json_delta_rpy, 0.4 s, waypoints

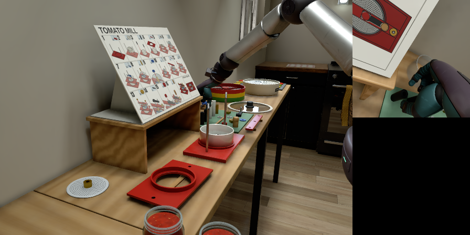R 675 -312 84, 0 0 -100, 97 -24 0, 20, tips 15 22 124, 15 71 126, 6 43 74, -10 40 66, -22 39 60. Base. Camera 229 794 395, 44 -85 -29, -89 -46 0

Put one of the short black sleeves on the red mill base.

{"arm": {"position": {"x": 0.4, "y": -0.9, "z": -23.5}, "rotation": {"roll": 0.2, "pitch": -0.4, "yaw": 0.5}, "thumb": {"thumb_x": -0.7, "thumb_y": 0.3, "thumb_z": -0.7}, "index": {"index_x": -0.7, "index_y": 0.3, "index_z": -0.4}, "middle": {"middle_x": 0.0, "middle_y": 0.1, "middle_z": -0.2}, "ring": {"ring_x": 0.0, "ring_y": 0.1, "ring_z": -0.8}, "little": {"little_x": 0.7, "little_y": 0.0, "little_z": -0.8}}, "base": {"forward": 0.0, "left": -0.2, "turn_left": 0.0}}
